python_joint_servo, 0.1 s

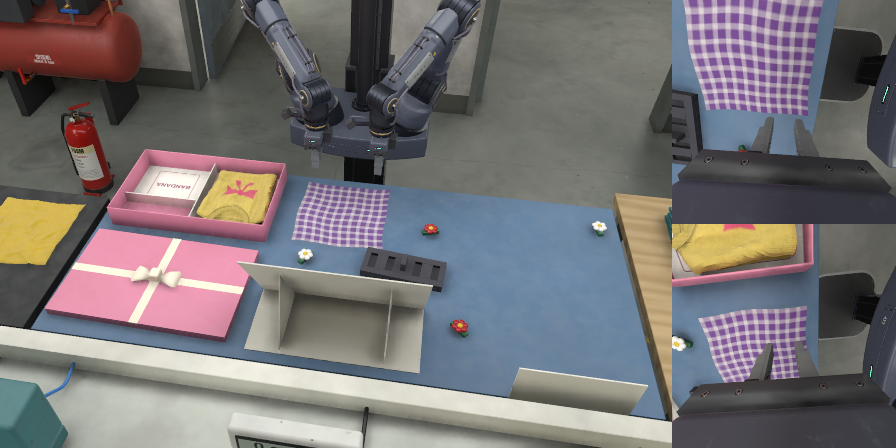R joints -13 28 15 109 -30 57 -44, 397 -82 138, 0 0 -100, -100 1 0, 30. L joints -17 25 7 110 -26 56 -50, 397 100 139, 0 0 -100, -100 0 0, 29. Torso joints 486. Base. Camera 1776 214 1213, -72 -12 -69, -17 98 0
right.servo_j([-0.222, 0.486, 0.265, 1.903, -0.522, 1.003, -0.759])
right.gripper.move(0.030)
left.servo_j([-0.290, 0.444, 0.121, 1.923, -0.453, 0.971, -0.875])
left.gripper.move(0.029)
torso.move(0.486)
base.move(0.000, 0.000, 0.000)

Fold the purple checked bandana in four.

right.servo_j([-0.197, 0.527, 0.249, 1.876, -0.541, 0.981, -0.783])
left.servo_j([-0.269, 0.493, 0.110, 1.890, -0.467, 0.948, -0.892])
left.gripper.move(0.032)
